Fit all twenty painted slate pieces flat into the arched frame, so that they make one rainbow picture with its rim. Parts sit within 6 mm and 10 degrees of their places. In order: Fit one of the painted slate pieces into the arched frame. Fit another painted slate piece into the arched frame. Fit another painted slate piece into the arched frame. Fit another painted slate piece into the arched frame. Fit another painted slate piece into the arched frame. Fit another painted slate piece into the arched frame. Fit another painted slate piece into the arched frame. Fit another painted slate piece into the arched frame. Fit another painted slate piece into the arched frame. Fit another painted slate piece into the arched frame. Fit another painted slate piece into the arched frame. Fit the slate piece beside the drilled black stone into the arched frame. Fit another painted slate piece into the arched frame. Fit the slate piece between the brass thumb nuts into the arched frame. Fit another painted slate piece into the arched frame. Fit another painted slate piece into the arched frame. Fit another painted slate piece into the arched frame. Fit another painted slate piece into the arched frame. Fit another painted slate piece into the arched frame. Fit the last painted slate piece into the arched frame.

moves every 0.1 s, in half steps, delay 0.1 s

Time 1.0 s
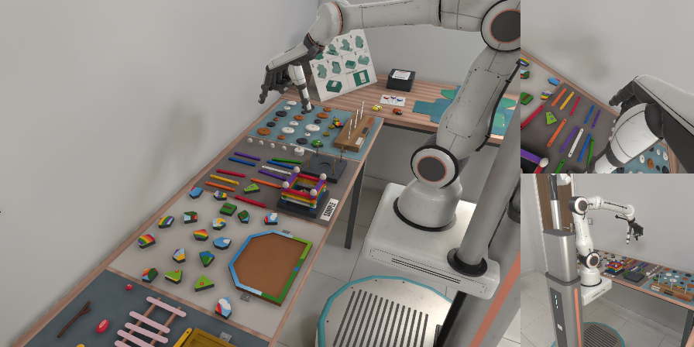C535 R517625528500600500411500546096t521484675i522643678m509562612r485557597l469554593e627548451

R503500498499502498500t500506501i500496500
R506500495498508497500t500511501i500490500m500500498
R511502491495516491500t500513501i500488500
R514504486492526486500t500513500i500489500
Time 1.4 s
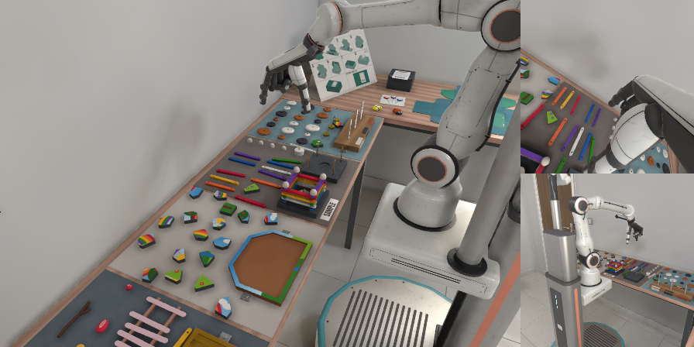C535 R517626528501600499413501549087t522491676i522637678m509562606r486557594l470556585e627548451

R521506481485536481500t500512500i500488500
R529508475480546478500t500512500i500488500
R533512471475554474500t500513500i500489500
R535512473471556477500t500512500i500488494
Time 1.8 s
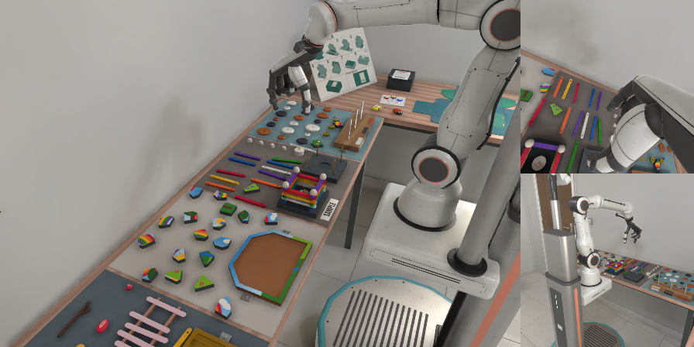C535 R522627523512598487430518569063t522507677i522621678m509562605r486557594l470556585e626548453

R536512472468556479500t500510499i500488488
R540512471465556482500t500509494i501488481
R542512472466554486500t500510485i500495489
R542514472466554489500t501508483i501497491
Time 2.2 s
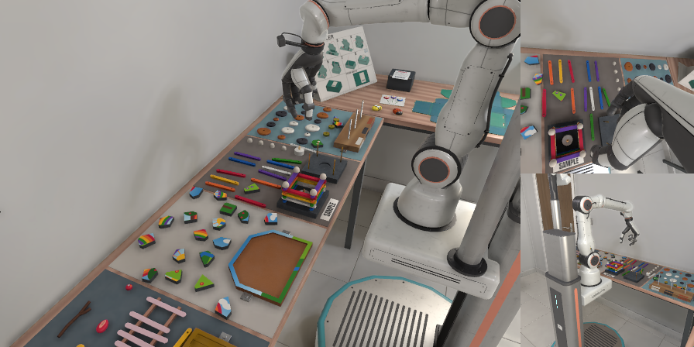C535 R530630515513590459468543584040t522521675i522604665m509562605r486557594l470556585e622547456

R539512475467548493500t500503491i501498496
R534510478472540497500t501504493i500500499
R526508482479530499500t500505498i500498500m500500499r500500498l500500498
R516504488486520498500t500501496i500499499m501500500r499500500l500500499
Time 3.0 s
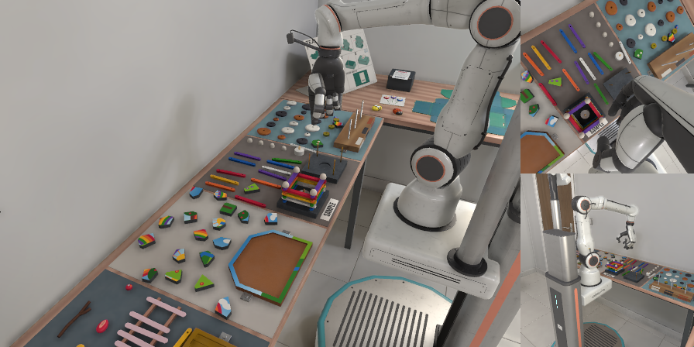C535 R540632507490573433508568573025t522533658i524598656m509562604r486557593l470556584e622547454

R500500500m500500502
R495504494500496500500l500500501
R489508483498490501500
R477516467497480502500
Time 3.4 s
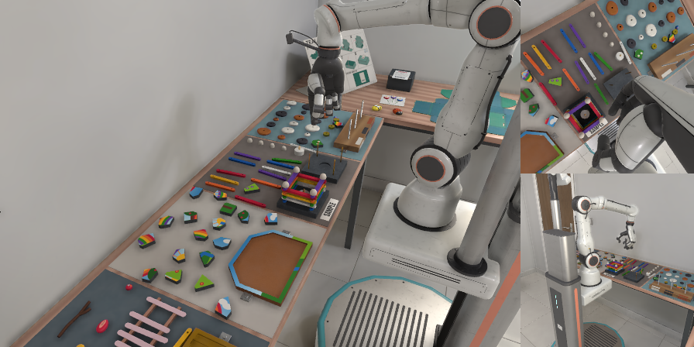C535 R539633506491573432507568573026t523533655i523600656m509562605r486557594l470556584e622547455

R463526450497470505500
R451534434497460505500
R446536428495456507500
R443538425492454506500
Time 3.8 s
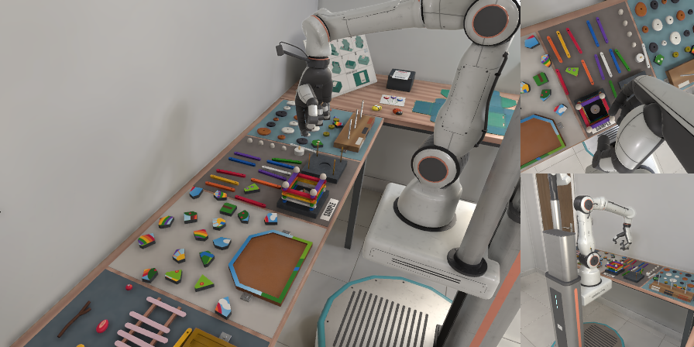C535 R532638496505572430489570571027t523533655i523600656m509562605r486557594l470556585e619547458

R444540422492454506500
R444540422494456505500
R446536425494458505500
R451534432491460505500
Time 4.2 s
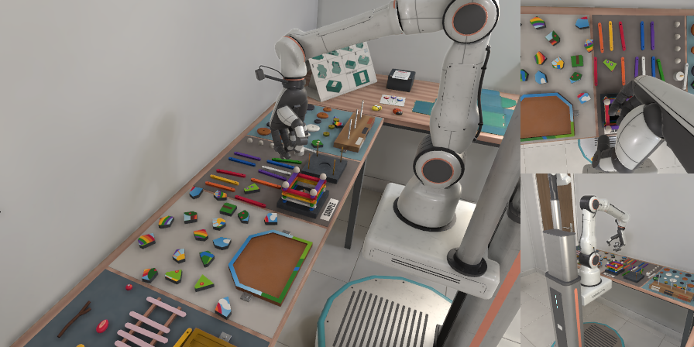C535 R521647479528568433464573559027t523533655i523600656m509562605r486557594l470556585e608547464

R459530441492466503500
R470522455495476504500
R481512469495486504500
R492504486497494502500
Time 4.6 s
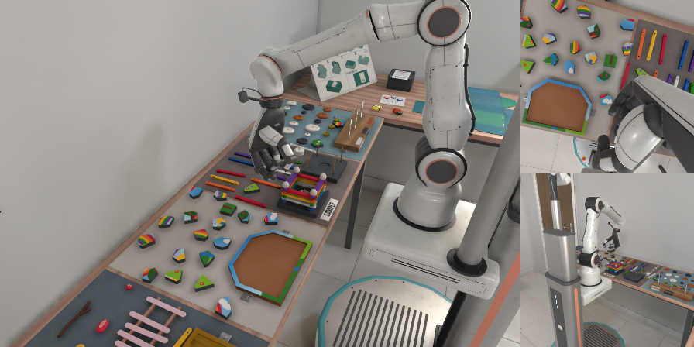C535 R512653467545566440449575544027t523533655i523600656m509562605r486557594l470556585e596549466

hold
hold
hold
hold
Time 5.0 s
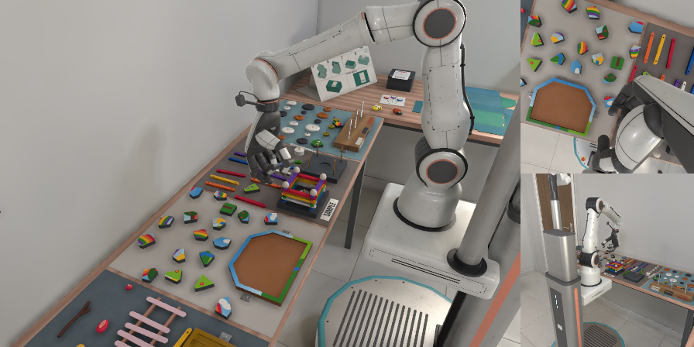C535 R511654465547565441448575541027t523533655i523600656m509562605r486557594l470556585e595550466

hold
R503498500
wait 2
R500498500
R492500493501504502500
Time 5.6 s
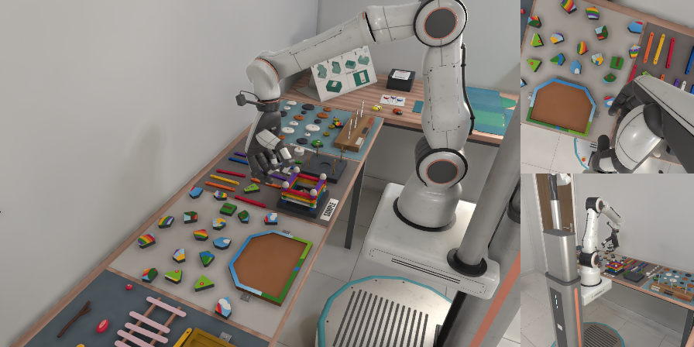C535 R511654465546566440448575541027t523533655i523600656m509562605r486557594l470556585e595550466

R479504483502508503500
R460508468502514506500
R443510456502522506500
R434512448505526506500
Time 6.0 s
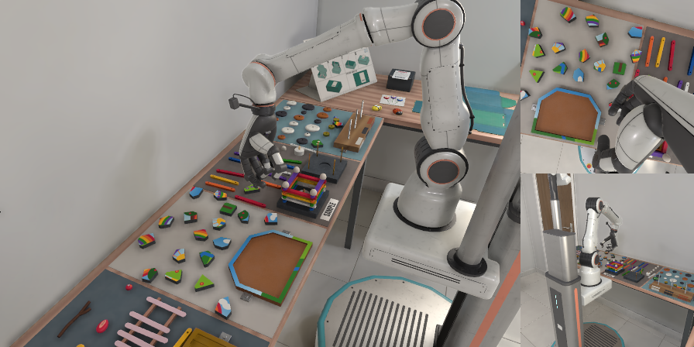C535 R504655460540568438449573546027t523533655i523600656m509562605r486557594l470556585e593550466

R430512443506528508500
R436512448506526508500
R449510458505522506500
R464506470502516506500
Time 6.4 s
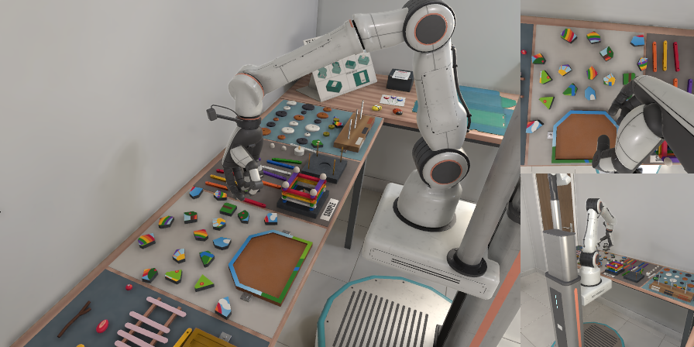C535 R489659448525572435456568558027t523533655i523600656m509562605r486557594l470556585e588552464

R478502482501510504500
R492500493
R499498498
hold
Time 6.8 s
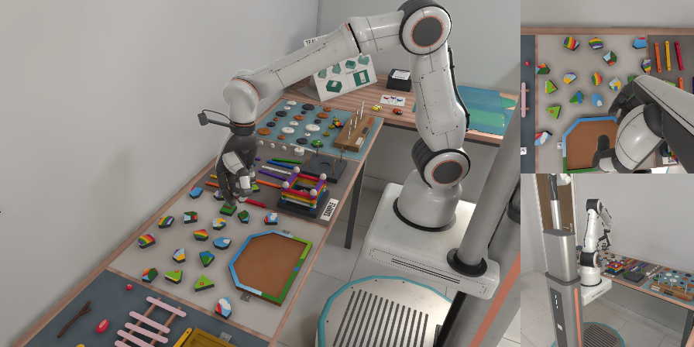C535 R484659445520573434458567562027t523533655i523600656m509562605r486557594l470556585e585552462

hold
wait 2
Re503504500
Re504510499
R503496500e507514499
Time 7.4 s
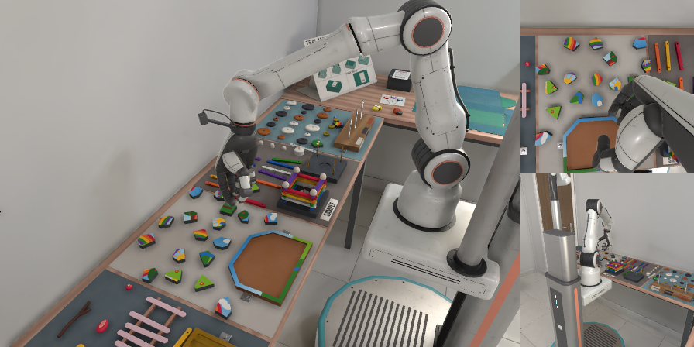C535 R484659445519573434458567562027t523533655i523600656m509562605r486557594l470556585e585553462

Re507518499
Re507520499
Re507524499
Re510526500
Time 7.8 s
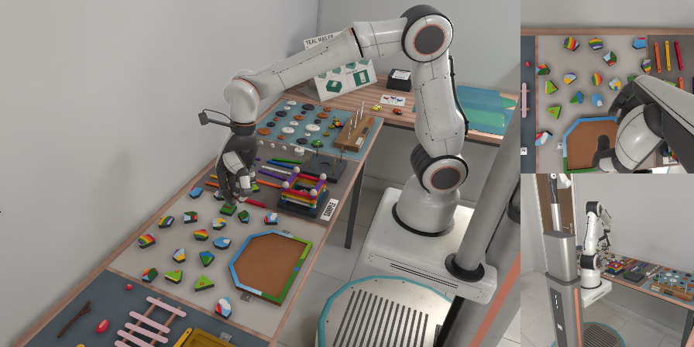C535 R484659445519573434458567562027t523533655i523600656m509562605r486557594l470556585e587556462

Re510530500
Re510534500
Re507536499
Re507536499
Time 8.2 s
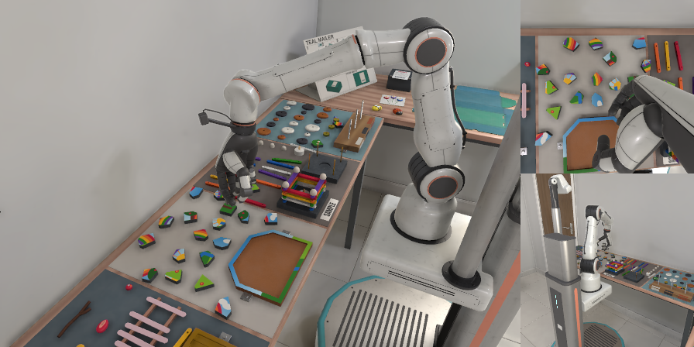C535 R484659445519573434458567562027t523533655i523600656m509562605r486557594l470556585e589563462

Re507538499
Re507540499
Re506540501
Re504540499
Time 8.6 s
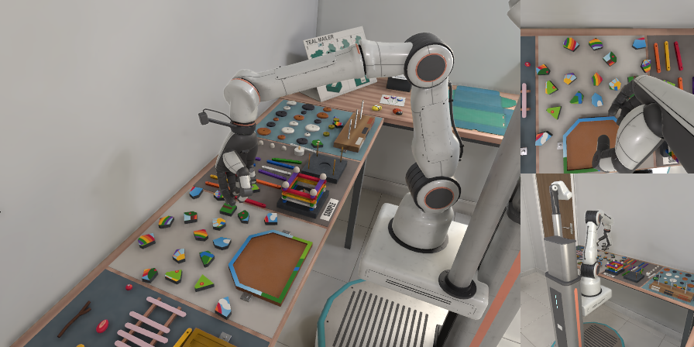C535 R484659445519573434459567562027t523533655i523600656m509562605r486557594l470556585e591571462

Re504538499
Re503538500
Re503540500
Re503542500
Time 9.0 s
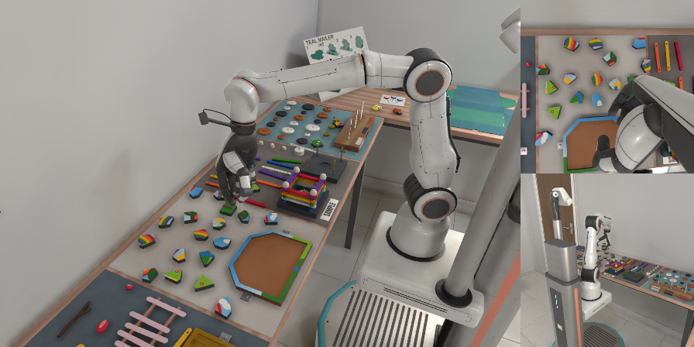C535 R484659445519573434458567562027t523533655i523600656m509562605r486557594l470556585e592579462

Re500542500
Re500542500
Re498542501
Re497540500
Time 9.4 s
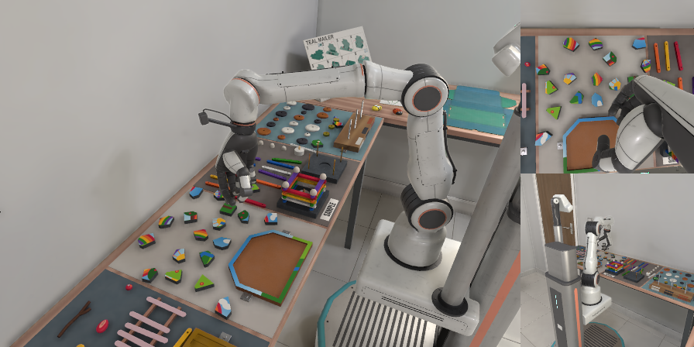C535 R484659445519573434459567562027t523533655i523600656m509562605r486557594l470556585e593589462

Re497540500
Re496534501
Re496528501
Re497520500
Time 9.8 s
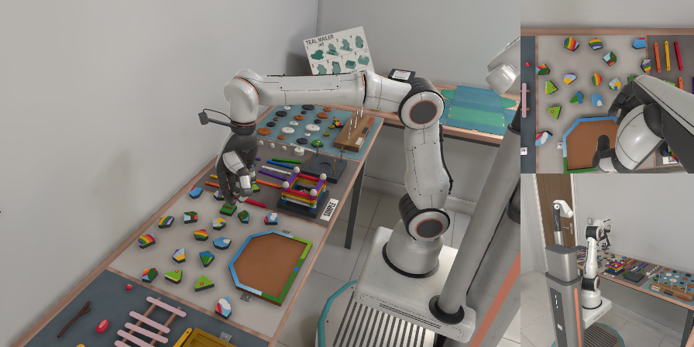C535 R484659445519573434459567562027t523533655i523600656m509562605r486557594l470556585e593597462

R503502500e497516500
Re497512500
hold
hold
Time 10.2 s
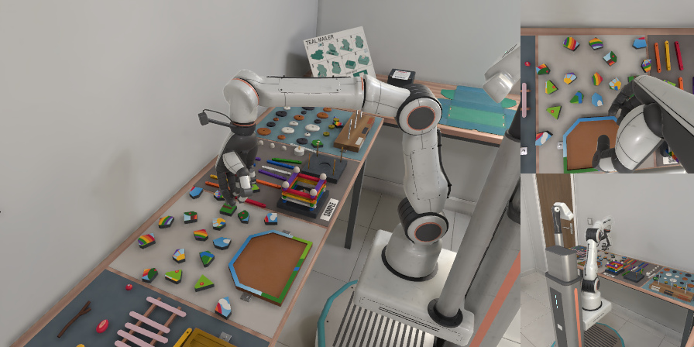C535 R484659444519573434459567562027t523533655i523600656m509562605r486557594l470556585e592601462

hold
hold
R503504510503508500500t500499500i500501500
R507508522507518502500
R511516540514530504500
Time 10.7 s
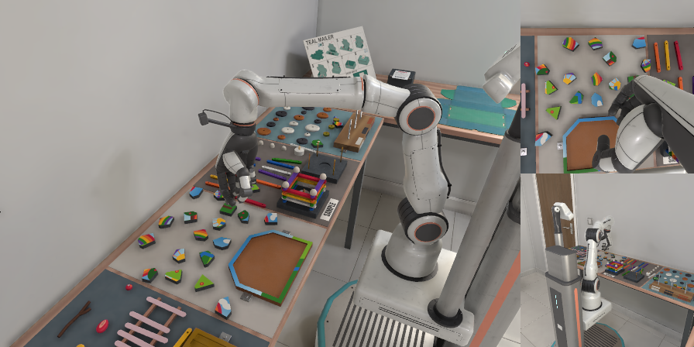C535 R484660445518573434460566563027t523533655i523601656m509562605r486557594l470556585e593601462

R514522553519540505500
R516528562522550503500
R516532569526558500500
R516534572529560498500
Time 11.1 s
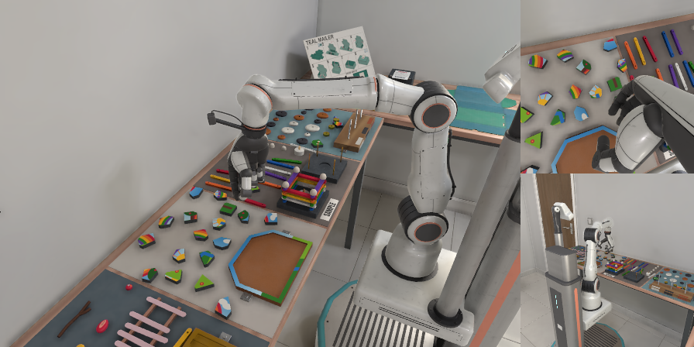C535 R485665456497581442479557580028t523532655i523601656m509562605r486557594l470556585e602599461

R513534571529560495500
R511536573528560491500
R510538571527560489500
R507536571526560485500
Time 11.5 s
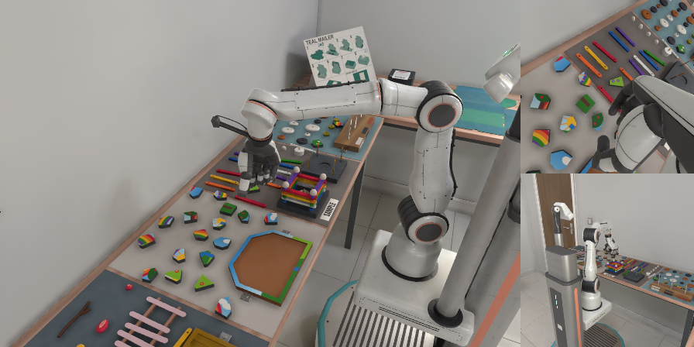C535 R487673473478591465520540590028t523532655i523601656m509562605r486557594l470556585e602599461

R506536569524560481500
R505538570522558480500
R503538572521560478500
R502532567515556478500
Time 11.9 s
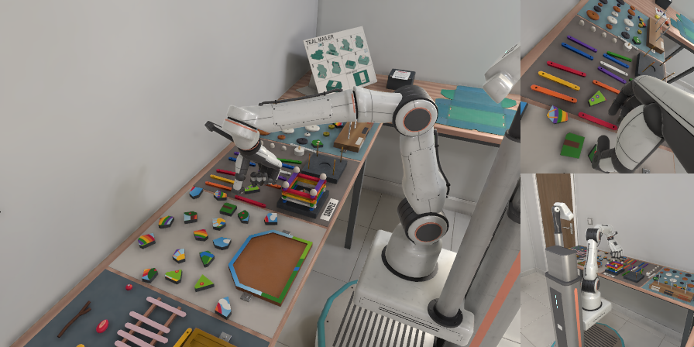C535 R488681490479597491562520576028t523532655i523601656m509562605r486557594l470556585e588602462

R501526563511550479500
R502524554508544481500
R501524543506536485500
R499522531504524489500
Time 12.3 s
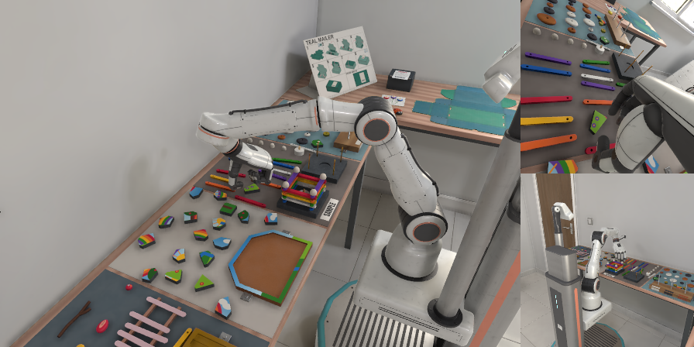C535 R489687505494600506588503547028t523532655i523601656m509562605r486557594l470556585e568611467

R500518520502514493500
hold
R502502503502502499500
hold
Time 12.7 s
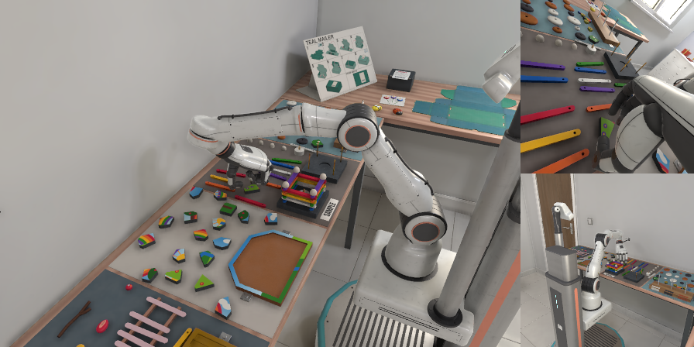C535 R490691509500600508593497536028t523532655i523601656m509562605r486557594l470556585e561617470

hold
R501506502
R501512502
R503514500
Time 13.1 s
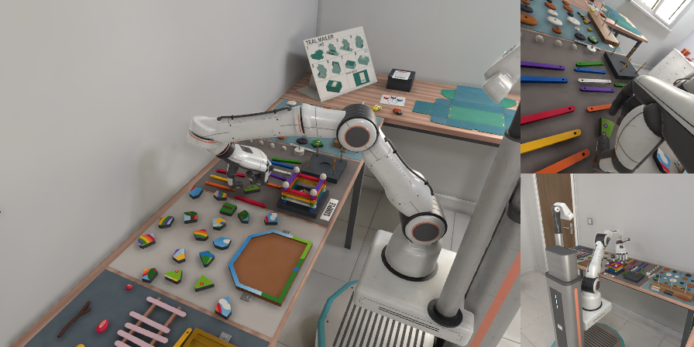C535 R490691510501600509593496536028t523532655i523601656m509562605r486557594l470556585e561617470

R503508500t500505500i500497500
R503504500t501508500i501495500
hold
Rt500499500i500495500
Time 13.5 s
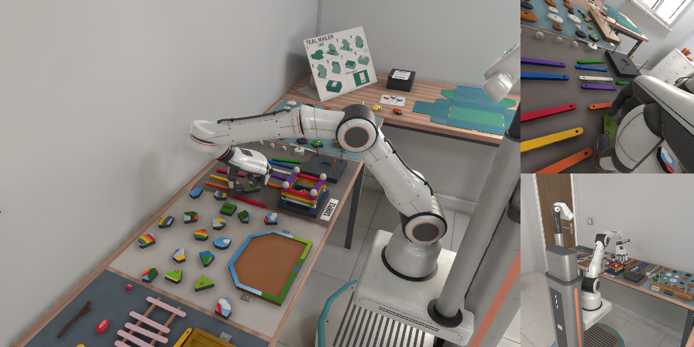C535 R490694510501600509593496536022t524536655i524599656m509562605r486557594l470556585e561617470

Rt500501499i500497499l500500499
Rt500505497i501494497m500500496r500501496l500500497
Rt501511496i502492496r500500496l501501496
Ri502491496m500500495r500500496
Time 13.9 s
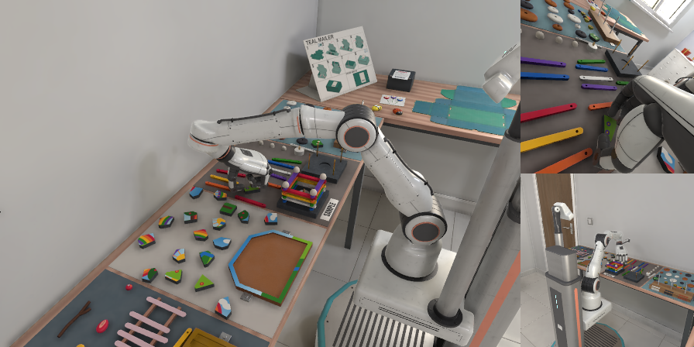C535 R490694510501600509593496536022t524536655i524597656m509562604r486557593l469556584e561617470

Rt501511497i501490497m500500495r500500496l501501496
Rr500500496
R502490499m500500496r500501496l501501497
R502480499i502489496m500500496r500501496l500501497
